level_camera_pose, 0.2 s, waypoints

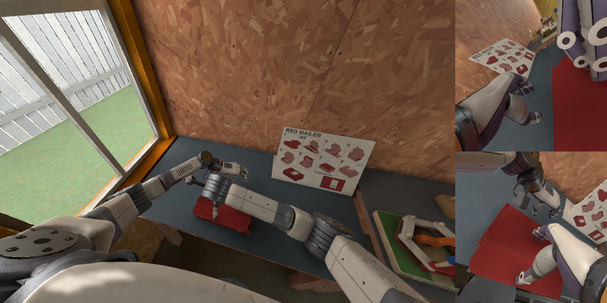R -26 599 276, -10 97 -24, 37 26 89, 96, tips 15 -12 123, 21 106 124, 4 106 125, -13 106 121, -28 105 102. L 59 676 438, 37 93 -7, -93 37 -4, 52, tips 15 -13 124, 21 -80 126, 4 -80 125, -13 -81 122, -27 -83 109. Camera 749, 0 72 70, 100 0 0
R493650319490597476537526589096t500500500i500500500m500500500r500500500l500500500 L515669359537593493407537496052t500500500i500500500m500500500r500500500l500500500

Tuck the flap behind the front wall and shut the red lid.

L514662358539591488408539492053l500501500
